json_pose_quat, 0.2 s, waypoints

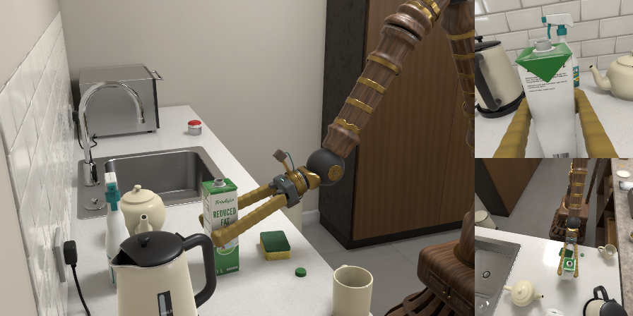R 948 71 112, 94 7 -34, 7 -100 0, 71. Camera 1180 1066 670, -27 -90 -35, -96 29 -2
{"arm": {"position": [0.948, 0.071, 0.112], "rotation": [0.022, -0.819, -0.030, -0.573], "gripper": 0.071}}

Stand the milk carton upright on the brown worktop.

{"arm": {"position": [0.948, 0.071, 0.111], "rotation": [0.023, -0.819, -0.029, -0.572], "gripper": 0.088}}
